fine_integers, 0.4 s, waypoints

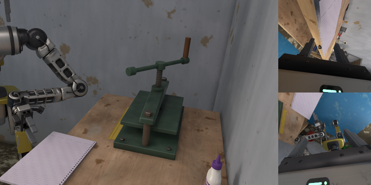R 340 30 481, 0 0 -100, 0 -100 0, 110. L 365 127 33, 91 15 -38, 38 5 92, 60. Camera 1293 -4 624, -77 50 -40, 52 85 8
33985,2987,48123,-31396,-2,-14,11000,36536,12713,3293,14032,16290,10998,5992

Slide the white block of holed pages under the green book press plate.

33991,2980,48112,-31392,4,-14,11000,36676,12803,1030,13235,15975,11591,5992
